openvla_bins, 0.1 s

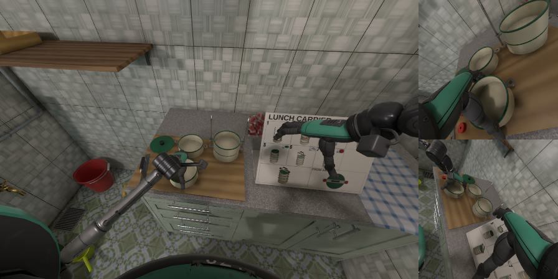R 249 44 415, 0 71 71, -57 -58 58, 96, tips 15 -33 109, 21 126 110, 3 127 111, -13 127 108, -30 122 87. L -104 137 642, 3 70 71, 4 71 -70, 96, tips 15 27 114, 21 -120 116, 4 -121 117, -13 -122 112, -29 -117 93. Base. Head 8 45. Camera 1506, 0 -71 -71

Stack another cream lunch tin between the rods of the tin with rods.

128 128 128 128 128 128 255 128 128 128 128 128 128 128 128 128 128 128 128 128 128 128 128 128 128 128 128 128 255 128 128 129 128 131 130 128 132 130 128 131 130 129 131 131 128 128 128 128 128
